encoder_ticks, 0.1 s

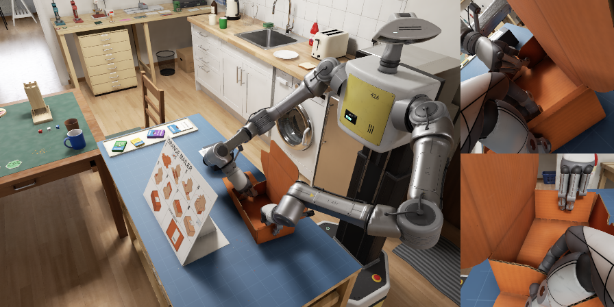R joints 35 30 -30 67 -91 93 134, 515 -126 30, -57 6 -82, 18 98 -5, 0, tips 18 43 121, 20 57 122, 7 49 68, -11 47 60. L joints 59 50 -71 104 96 -51 -42, 571 97 54, 0 -1 -100, 12 99 -1, 15, tips 16 -35 135, 26 -67 135, 7 -66 135, -11 -45 62. Torso joints 803. Base. Camera 1075 748 992, -37 -72 -59, -89 46 -1
2447,2387,1711,2810,1009,3110,3577,0,18,43,121,20,57,122,7,49,68,-11,47,60,2715,2615,1242,3232,3145,1472,1567,15,16,-35,135,26,-67,135,7,-66,135,-11,-45,62,803,0,0,2048

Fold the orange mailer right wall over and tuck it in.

2443,2385,1708,2804,1005,3107,3572,0,22,69,107,25,33,105,7,49,68,-11,47,60,2721,2613,1237,3234,3138,1466,1579,0,20,-68,121,24,-53,130,6,-52,129,-11,-44,67,803,0,0,2048
